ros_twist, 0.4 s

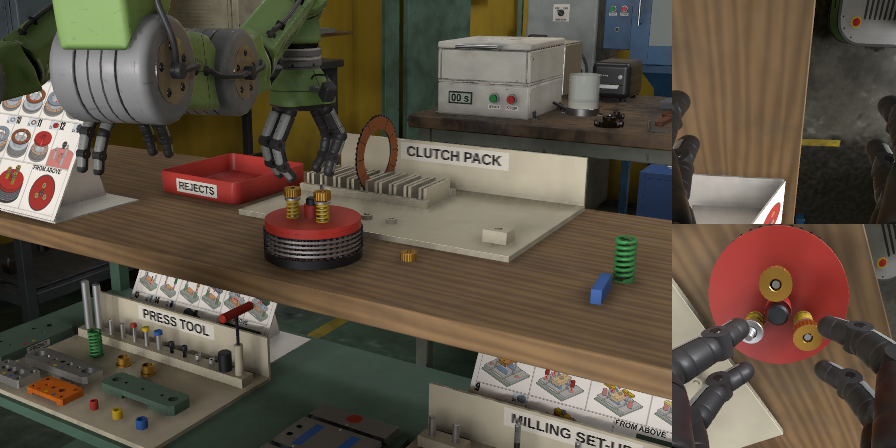R 551 -65 1033, 0 0 -100, -91 42 0, 47, tips 18 -32 147, 18 31 147, -18 31 147, -18 -32 146. L 463 220 1037, 0 -1 -100, -100 -1 0, 126, tips 18 74 147, 18 -74 147, -18 -74 147, -18 74 147. Base. Camera -451 -799 1302, 80 54 -28, 56 -83 -2

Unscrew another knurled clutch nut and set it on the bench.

right_twist: {linear: {x: -0.025, y: 0.054, z: 0.001}, angular: {x: 0.00, y: 0.01, z: 0.18}}
right_gripper: {position: 0.047}
right_thumb: {thumb_x: 0.000, thumb_y: 0.000, thumb_z: 0.000}
right_index: {index_x: 0.000, index_y: 0.000, index_z: 0.000}
right_middle: {middle_x: 0.000, middle_y: 0.000, middle_z: 0.000}
right_ring: {ring_x: 0.000, ring_y: 0.000, ring_z: 0.000}
left_twist: {linear: {x: 0.000, y: 0.000, z: 0.000}, angular: {x: 0.00, y: 0.00, z: 0.00}}
left_gripper: {position: 0.126}
left_thumb: {thumb_x: 0.000, thumb_y: 0.000, thumb_z: 0.000}
left_index: {index_x: 0.000, index_y: 0.000, index_z: 0.000}
left_middle: {middle_x: 0.000, middle_y: 0.000, middle_z: 0.000}
left_ring: {ring_x: 0.000, ring_y: 0.000, ring_z: 0.000}
cmd_vel: {linear: {x: 0.000, y: 0.000}, angular: {z: 0.000}}
